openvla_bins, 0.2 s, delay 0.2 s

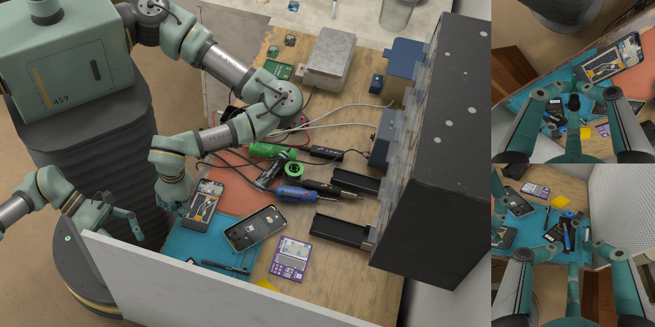R -266 192 1228, 77 61 20, -51 77 -37, 36, tips 0 -26 146, 23 13 147, -22 12 146. L -170 110 1336, -1 57 82, 34 -77 54, 6, tips 0 14 146, 10 -5 147, -8 -3 146. Base. Camera 1259, 1 -58 -82

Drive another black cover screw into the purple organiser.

128 128 128 128 128 128 64 128 128 128 128 128 128 128 128 128 128 127 129 127 178 199 62 128 128 128 128 128 128 128 128 128 128 128 128
